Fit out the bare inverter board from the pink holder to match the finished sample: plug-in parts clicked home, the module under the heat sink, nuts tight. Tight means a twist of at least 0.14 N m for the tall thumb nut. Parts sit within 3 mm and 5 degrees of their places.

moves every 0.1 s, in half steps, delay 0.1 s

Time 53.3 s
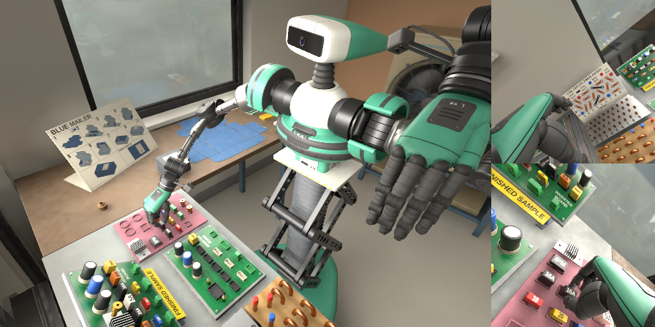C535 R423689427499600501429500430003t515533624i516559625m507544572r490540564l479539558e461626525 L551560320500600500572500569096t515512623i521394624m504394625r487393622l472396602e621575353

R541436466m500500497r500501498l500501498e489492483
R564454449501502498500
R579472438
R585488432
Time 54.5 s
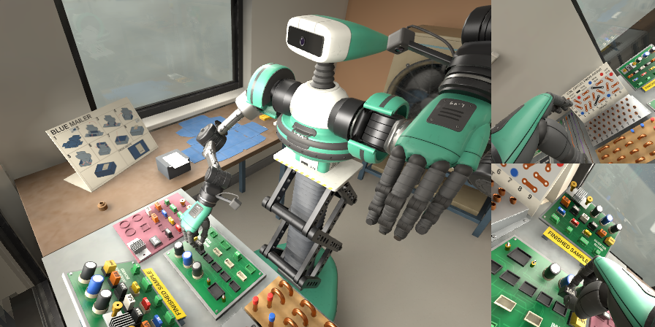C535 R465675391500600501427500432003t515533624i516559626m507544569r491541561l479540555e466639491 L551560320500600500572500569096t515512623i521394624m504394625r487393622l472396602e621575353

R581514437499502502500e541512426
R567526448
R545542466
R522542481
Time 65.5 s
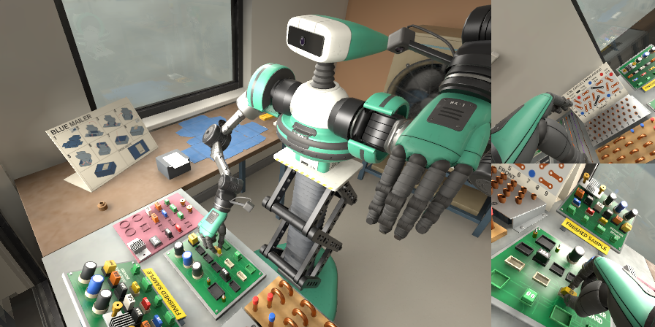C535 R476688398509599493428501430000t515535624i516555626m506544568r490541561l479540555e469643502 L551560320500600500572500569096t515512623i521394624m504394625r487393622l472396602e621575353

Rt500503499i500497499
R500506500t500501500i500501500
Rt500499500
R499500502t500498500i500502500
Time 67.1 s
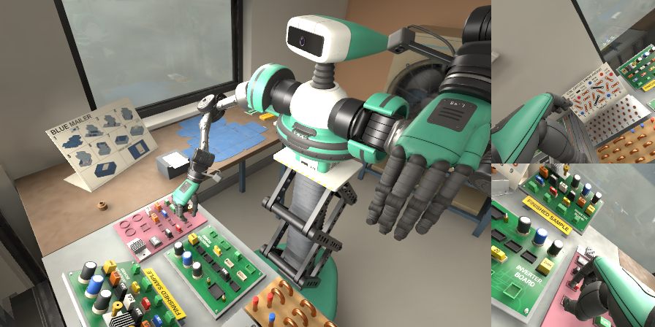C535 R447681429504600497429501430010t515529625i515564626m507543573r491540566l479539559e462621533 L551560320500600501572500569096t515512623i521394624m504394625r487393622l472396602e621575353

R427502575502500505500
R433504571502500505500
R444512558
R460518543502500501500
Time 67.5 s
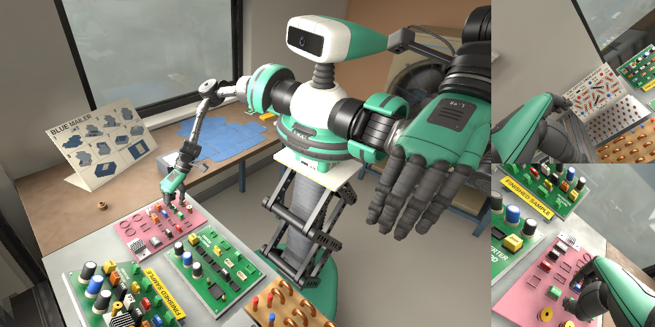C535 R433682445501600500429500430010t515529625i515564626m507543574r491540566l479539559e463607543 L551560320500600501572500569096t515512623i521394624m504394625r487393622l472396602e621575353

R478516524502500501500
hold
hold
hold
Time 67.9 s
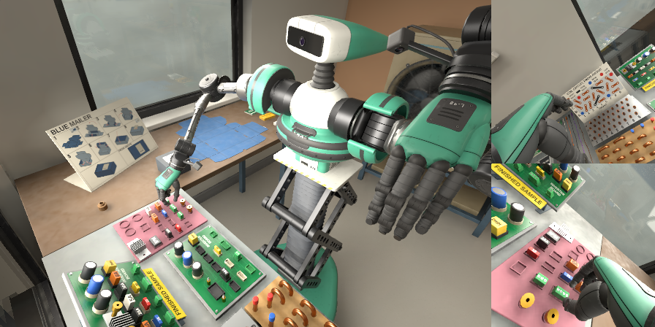C535 R427684451500600501429500430010t515529625i515564626m507543574r491540566l479539559e463604545 L551560320500600500572500569096t515512623i521394624m504394625r487393622l472396602e621575353

hold
hold
R500510500
R500522500
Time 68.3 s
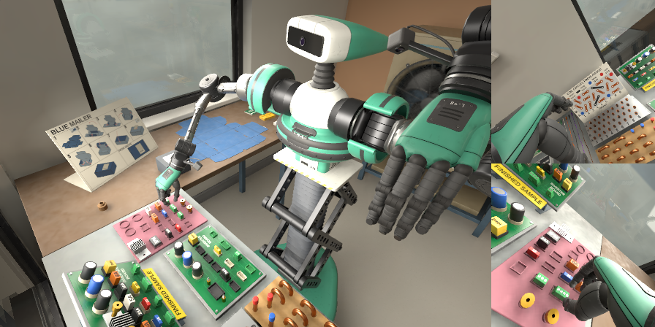C535 R427684451500600501429500430010t515529625i515564626m507543574r491540566l479539559e463604545 L551560320500600500572500569096t515512623i521394624m504394625r487393622l472396602e621575353

R500530500
R498528499
R500518500
R500506500
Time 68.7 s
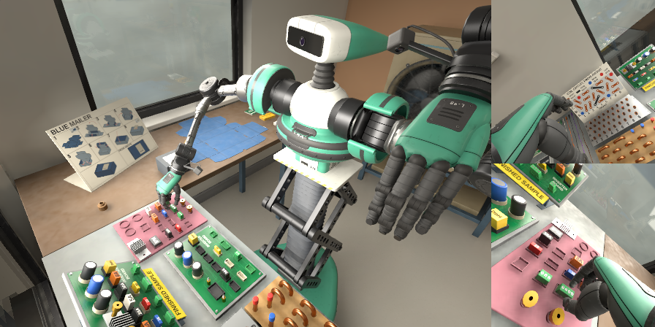C535 R427690451500600501429501430010t515529625i515564626m507543574r491540566l479539559e463607544 L551560320500600500572500569096t515512623i521394624m504394625r487393622l472396602e621575353

hold
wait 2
Rt500504500i500497500
Rt500506500i500495500
Ri500494500
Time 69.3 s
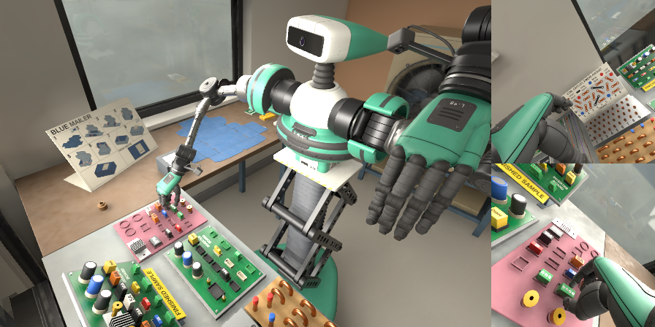C535 R427690451500600501429500430007t515531625i515563626m507543574r491540566l479539559e464608544 L551560320500600500572500569096t515512623i521394624m504394625r487393622l472396602e621575353

Rt500505500i501494500
Rt500502499i500497499
Rt501505498i501495498m500500499r499501499l500500499
R503496499m500500497r500500497l500500497
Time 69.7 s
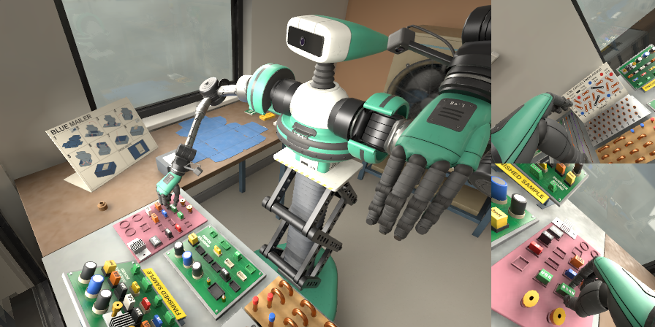C535 R427690451500600501429500430003t515533625i516559626m507544574r490540566l479539559e464608544 L551560320500600500572500569096t515512623i521394624m504394625r487393622l472396602e621575353

R506474496t501507499i501494499r500500497
R516450487t500506499m500500497r500500497l500500498
R537446471
R561460452
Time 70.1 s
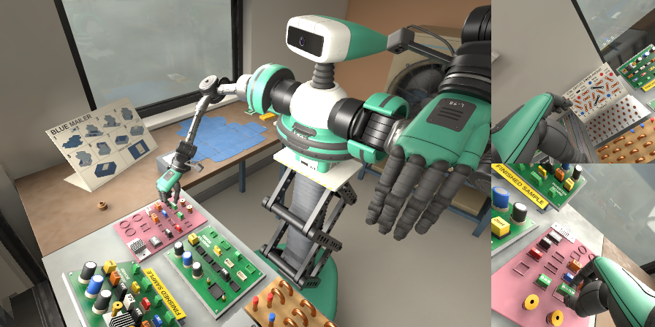C535 R429684449500600501429500430002t515534625i516559626m507544570r490540562l479540556e463606544 L551560320500600500572500569096t515512623i521394624m504394625r487393622l472396602e621575353

R576478441i501494498m500500498r500501499l500501499e492540471
R582490435e492556459
R585498432e496568449
R586500430500502500500e501576441
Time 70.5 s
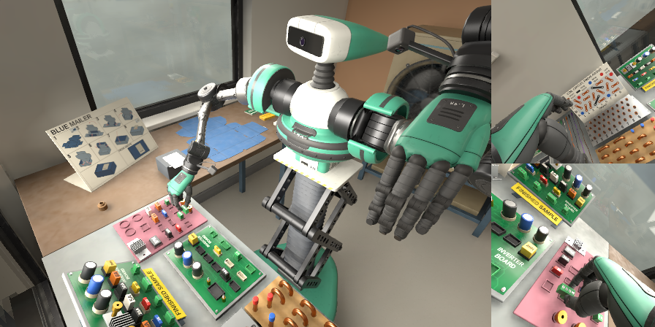C535 R444680437500600500429500430002t515534625i516559626m507544568r490541561l478541555e462612539 L551560320500600500572500569096t515512623i521394624m504394625r487393622l472396602e621575353

R586498430
R587498432
R587500432
R585502432
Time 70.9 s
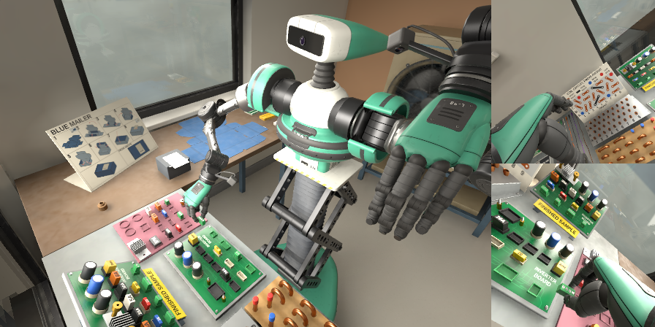C535 R463680421500600500428500431002t515534625i516559626m507544568r490541561l478541555e463631522 L551560320500600500572500569096t515512623i521394624m504394625r487393622l472396602e621575353

R581504432
R576508439
R561518452497500501500e521536439
R544528467e517524460
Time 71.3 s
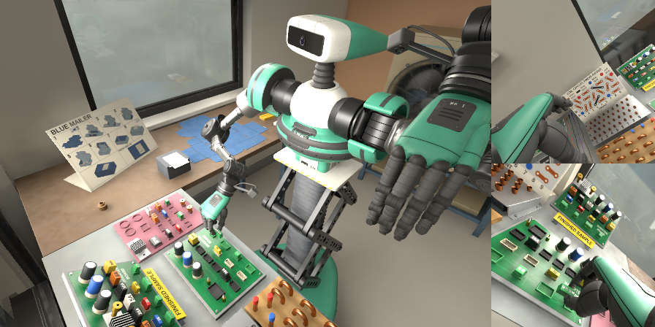C535 R477681409500600500428500431002t515534625i516559626m507544568r490541561l478541555e467640509 L551560320500600500572500569096t515512623i521394624m504394625r487393622l472396602e621575353

R522522482
hold
R500502500
hold
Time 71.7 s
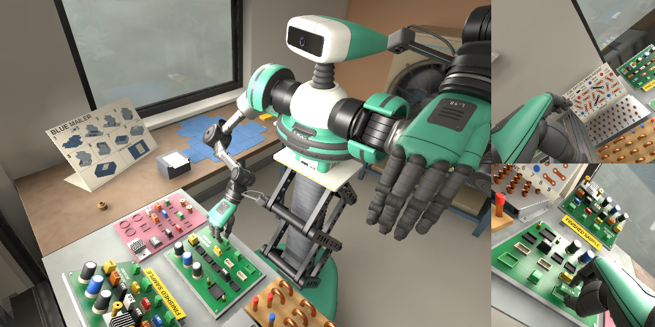C535 R481684406499600499428499431002t515534625i516559626m507544568r490541561l478541555e470643504 L551560320500600500572500569096t515512623i521394624m504394625r487393622l472396602e621575353

hold
R499502502501502498500
R499504502
R499510502498502499500
R499514502
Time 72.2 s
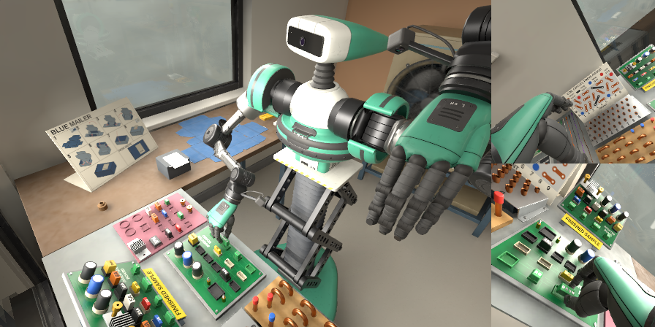C535 R481685406500600499427499432002t515534625i516559626m507544568r490541561l478541555e470644504 L551560320500600500572500569096t515512623i521394624m504394625r487393622l472396602e621575353

R499514502t502506498
R500510500
R500506500
hold
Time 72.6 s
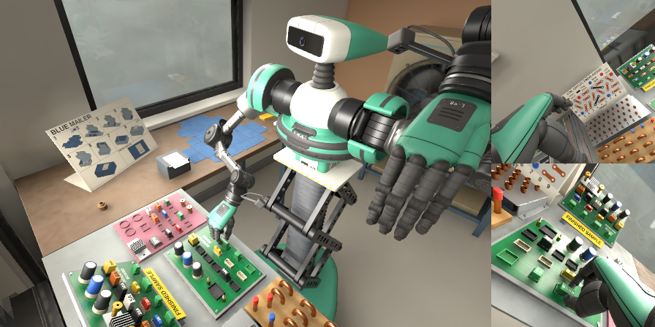C535 R481687406500600498427499432002t516534625i516559626m507544568r490541561l478541555e470644505 L551560320500600500572500569096t515512623i521394624m504394625r487393622l472396602e621575353

hold
R500502500t500503499i500497499
Rt499500500i500499500
Rt500499500i500501500
R497498501t500498500i500502500
R490474503i500502500
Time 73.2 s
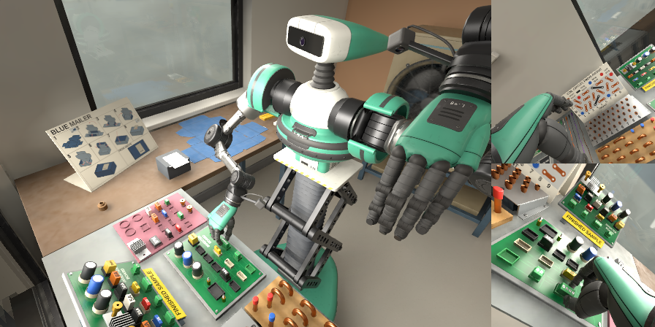C535 R481688406500600498427499432004t516532625i516560626m507544568r490541561l478541555e471644505 L551560320500600500572500569096t515512623i521394624m504394625r487393622l472396602e621575353

R477448504t500497500i499503500
R447448510t500496500i499505500m500500502r500500502l500500501
R419466517502498501500t500497500l500500502
R398482521m500500502r500500502e466456540
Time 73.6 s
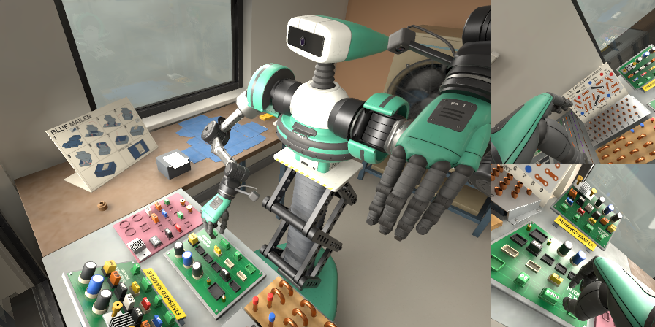C535 R474680408500600499427499432010t516529625i515564626m507544569r490541562l478541556e468641506 L551560320500600501572500569096t515512623i521394624m504394625r487393622l472396602e621575353

R391492523m499500502r500500502l500500502e469454542
R386498524m499500502r500500502
R387498522500498500500m500500502r500500502l500499501
R391500523m500500502
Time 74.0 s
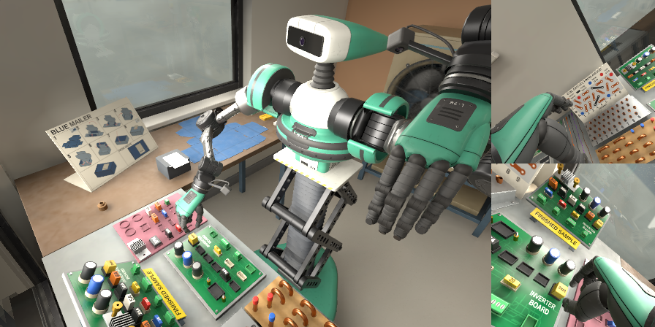C535 R452679412500600500428499431011t515528625i515566626m506544572r490541565l478540558e462633514 L551560320500600500572500569096t515512623i521394624m504394625r487393622l472396602e621575353

R398506521502498501500m500500502r500499501
R419518517l501499501
R442528512i500499499m500500501
R469524508
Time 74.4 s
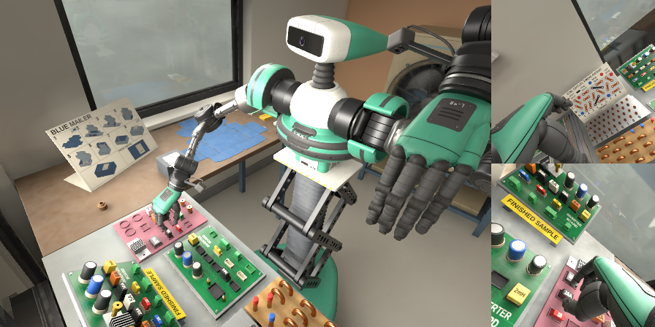C535 R433681417500600501429500430011t515528625i515566626m506544574r490540566l479539559e460628518 L551560320500600500572500569096t515512623i521394624m504394625r487393622l472396602e621575353

hold
hold
hold
hold
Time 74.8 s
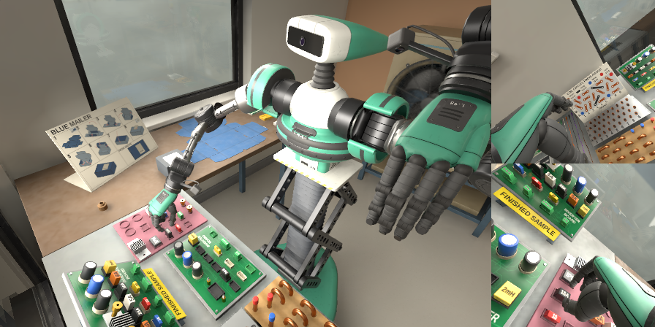C535 R431683417499600501428500430011t515528625i515565625m506544574r490540566l479539560e460628519 L551560320500600500572500569096t515512623i521394624m504394625r487393622l472396602e621575353

R500510500500504500500
R500520500500508500500
R502528501
R503528499
R502518501
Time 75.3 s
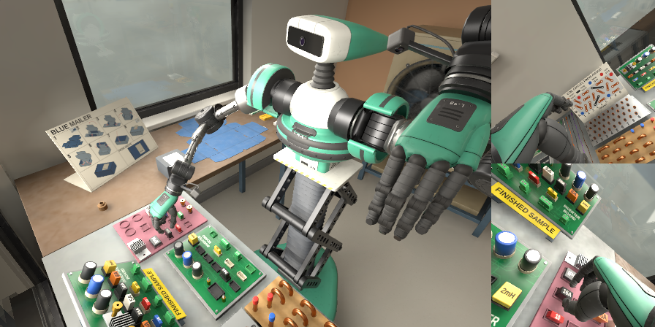C535 R431687417499600501426500433011t515528625i515565625m506544574r490540566l479539560e461630518 L551560320500600500572500569096t515512623i521394624m504394625r487393622l472396602e621575353

R500506500
hold
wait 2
Rt500503500i500499500
Rt499505500i500496501
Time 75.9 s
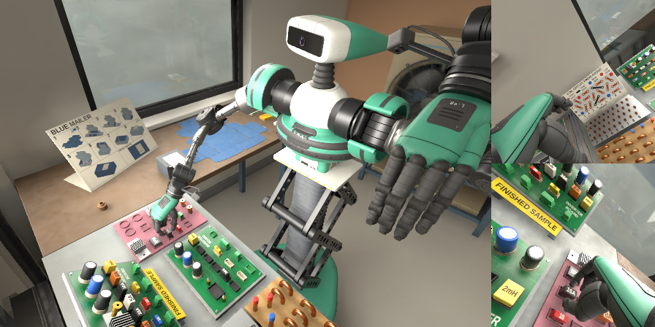C535 R431689417499600501426500433011t515528625i515565625m506544574r490540566l479539560e461631518 L551560320500600500572500569096t515512623i521394624m504394625r487393622l472396602e621575353

Rt499505500
Rt500505500i501495500
Rt500505500i501493500
Rt500503500
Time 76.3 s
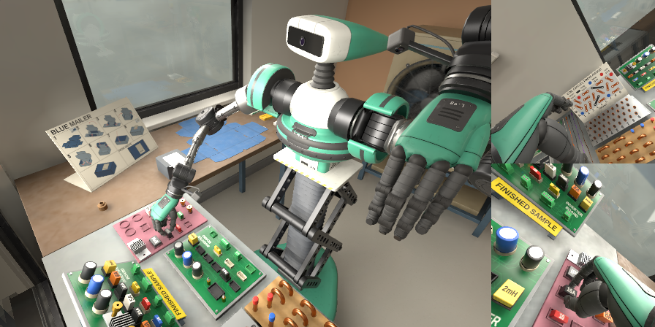C535 R431689417499600501426500433003t515534625i516560626m506544574r490540566l479539560e461631518 L551560320500600500572500569096t515512623i521394624m504394625r487393622l472396602e621575353

Rt501504498i501494498m500500499r500500499l500500499
Rt501505498m500500497r500500498l500500498
R500496500r500500497l500500497
R505472498i500496499m500500497r500500497
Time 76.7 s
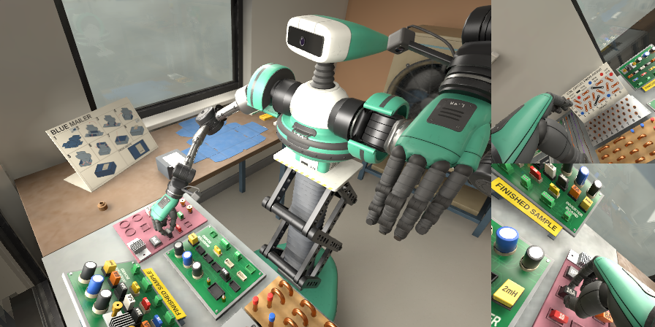C535 R431689417499600501426500433003t515533625i516559626m506544572r490540565l479539558e461631518 L551560320500600500572500569096t515512623i521394624m504394625r487393622l472396602e621575353

R514446492m500500497l500501498
R536442477
R559454462i501496498r500501499e494504470
R579472449500498500500
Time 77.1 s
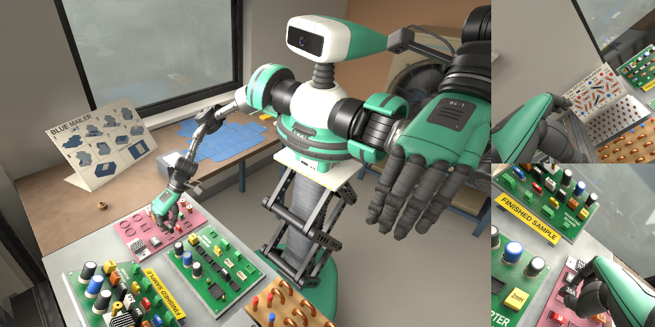C535 R435680414499600501426500433003t515534624i516559626m506544569r490540562l478540556e460629517 L551560320500600500572500569096t515512623i521394624m504394625r487393622l472396602e621575353

R588486443
R593496441500496500500
R593500441
R589504444
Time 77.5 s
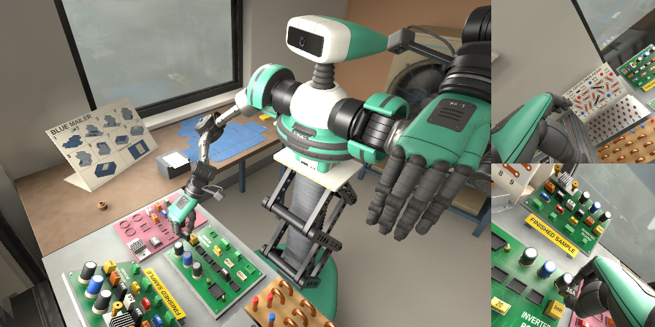C535 R453677403499600500427500431003t515534624i516559625m506544569r491541562l478540556e462634506 L551560320500600500572500569096t515512623i521394624m504394625r487393622l472396602e621575353

R582512447500498500500e523524438
R562526459
R540536472
R519528488
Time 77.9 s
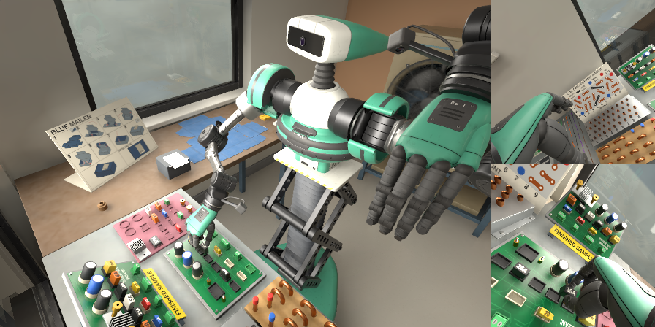C535 R467681393499600500428499431003t515534624i516559625m506544569r491541562l478540556e466639494 L551560319500600500572500569096t515512623i521394624m504394625r487393622l472396602e621575353

R508512496
hold
hold
hold
R498500499502502494500
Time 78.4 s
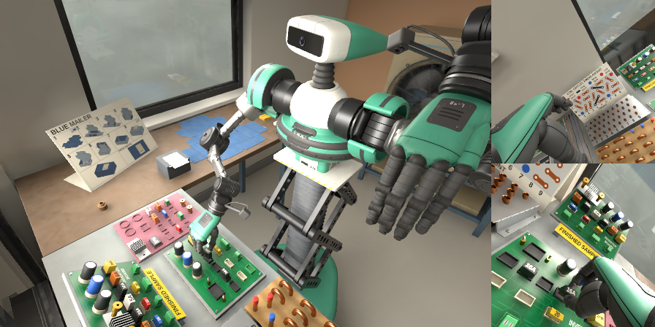C535 R469683392499600500428499431003t515534624i516559625m506544569r491541562l478540556e468641493 L551560320500600500572500569096t515512623i521394624m504394625r487393622l472396602e621575353

R498504499505504491500
R498510499
R500514500
R500514500
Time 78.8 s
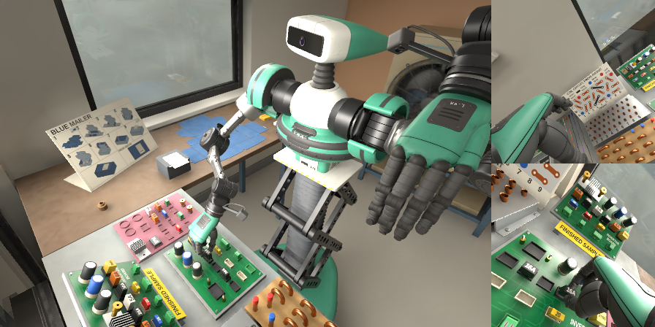C535 R469685392503600503427504432003t515534624i516559625m506544569r491541562l478540556e468641491 L551560320500600500572500569096t515512623i521394624m504394625r487393622l472396602e621575353

R500510500
R500506500
hold
hold
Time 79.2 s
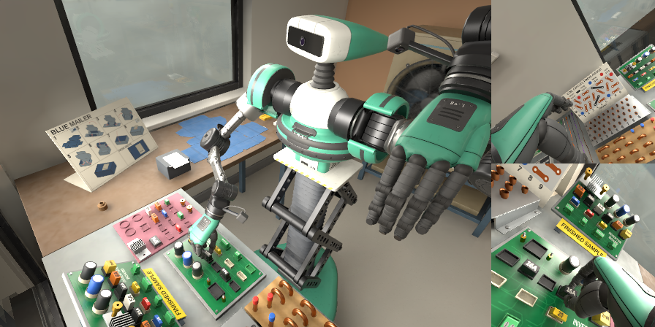C535 R469687392503600503427504432003t515534624i516559625m506544569r491541562l478540556e469642492 L551560320500600500572500569096t515512623i521394624m504394625r487393622l472396602e621575353

Rt500504499i500497499r500501499
R500502500t500501500i500499500r500500499
Rt500499500i500501500r500499500
R499498504t500499500i500501500r500499501
R488480515t500498500i500502500
R472464528t500497500i500503500
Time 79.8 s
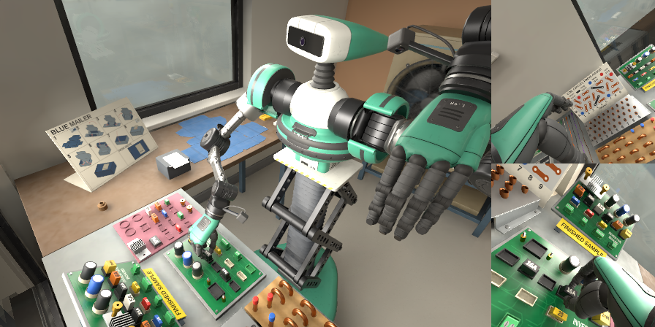C535 R469687392503600503427504432005t515532625i516560625m506544569r491540562l478540556e469642492 L551560320500600500572500569096t515512623i521394624m504394625r487393622l472396602e621575353

R449466549499498502500t500497500i500503500
R433482569i499503500m500500502r500500502l500500502e469468576
R423494580497498501500l500499502e472462592
R420498583497498503500m500500502r500500502l500499502e477458594
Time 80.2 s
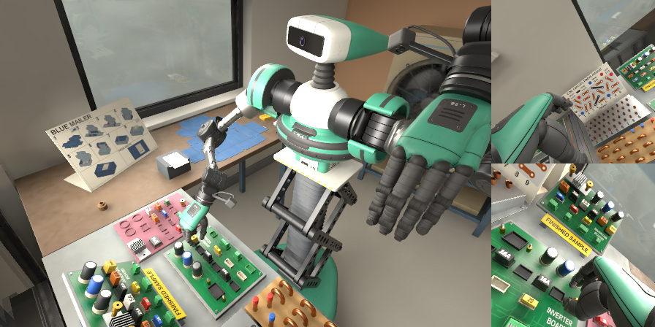C535 R458681403502600502427503431009t515529625i516564625m506544570r491540563l478540557e464638502 L551560320500600501572500569096t515512623i521394624m504394625r487393622l472396602e621575353

R420500581m500500502r499500502l500500502e485456591
R424504576499498502500m500500502e489454581
R437512564499498502500m500500502r500500502
R452520548m500500502l501500501
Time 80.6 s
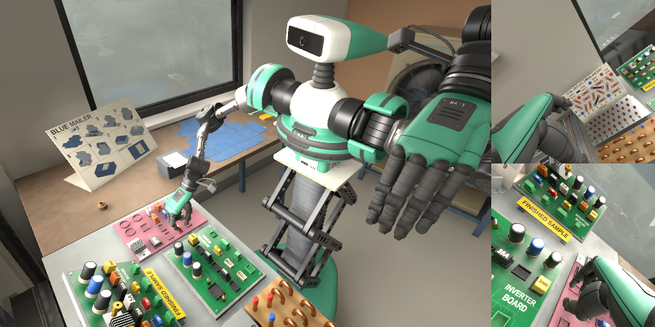C535 R443682419500600501428501430010t515529625i515565625m507544572r490540565l478539559e461629520 L551560320500600500572500569096t515512623i521394624m504394625r487393622l472396602e621575353

R473516526
R489506511
hold
hold
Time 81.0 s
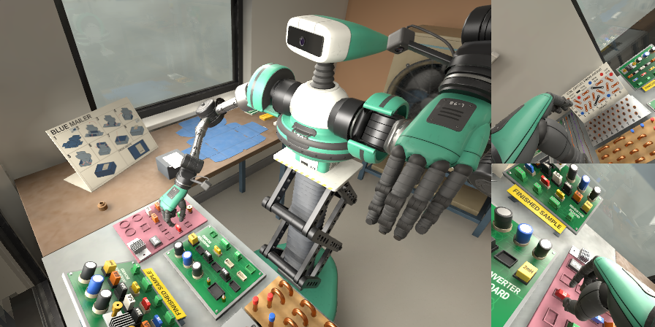C535 R438684424500600501429500430010t515529625i515565625m507543574r490540566l479539560e461626526 L551560320500600500572500569096t515512623i521394624m504394625r487393622l472396602e621575353

hold
R501510498500502500500
R501522498
R502530501500502500500
R500526500
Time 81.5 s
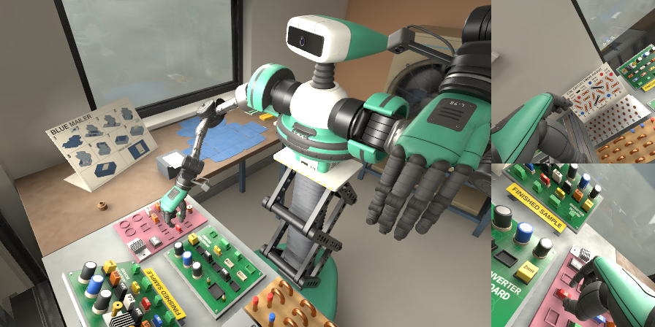C535 R438686424500600501428500431010t515529625i515565625m507543574r490540566l479539560e461626526 L551560320500600500572500569096t515512623i521394624m504394625r487393622l472396602e621575353

R500516500
R500506500
hold
hold
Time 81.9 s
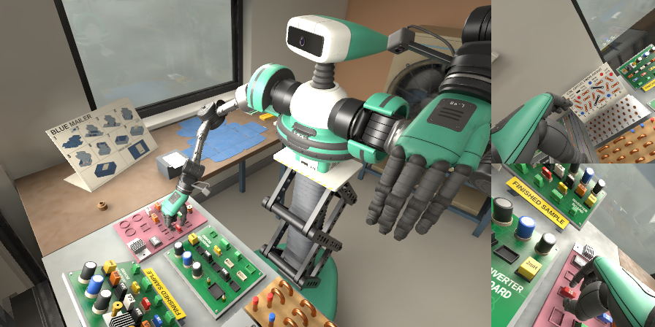C535 R438690424500600501428500431010t515529625i515565625m507543574r490540566l479539560e462628525 L551560320500600500572500569096t515512623i521394624m504394625r487393622l472396602e621575353

Rt500504500i500497500
Rt500506500i500495500
Rt500506500i501495500
Rt500505500i501495500
Rt500505500i501495500
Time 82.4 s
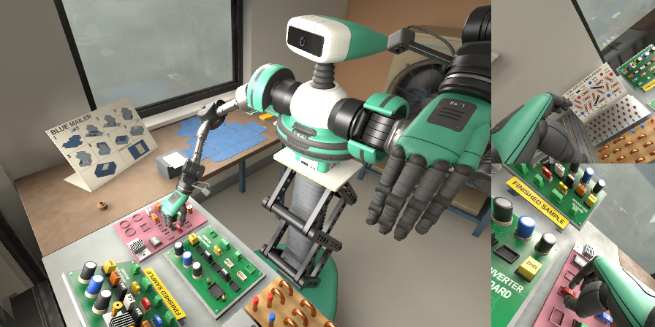C535 R438690424500600501428500431003t515534625i516560626m507544574r490540566l479539560e462628525 L551560320500600500572500569096t515512623i521394624m504394625r487393622l472396602e621575353

Rt500505500i500495500
Rt500503499i500497499
Rt501505498i501495498m500500498r500501498l500500498
R500496500m500500497r500500497
